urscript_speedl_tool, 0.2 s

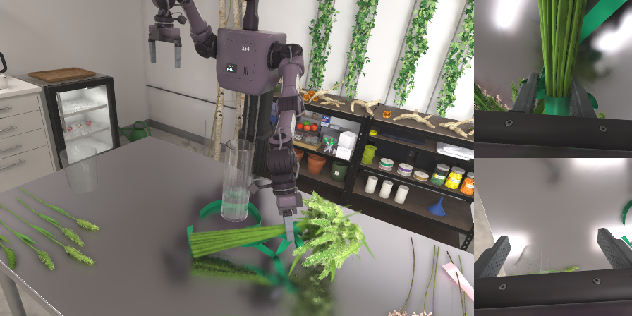R -250 208 1172, 0 100 0, 85 0 -53, 110. L 191 566 679, 20 92 -34, 9 33 94, 35. Camera 658, 3 45 89, 100 -8 0

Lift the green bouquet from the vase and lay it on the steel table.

speedl(in_tool([0.000, 0.000, 0.000, 0.00, 0.00, 0.00]), a=5) # right
rq_move(0) # right
speedl(in_tool([0.000, 0.000, 0.000, 0.00, -0.03, -0.02]), a=5) # left
rq_move(92) # left
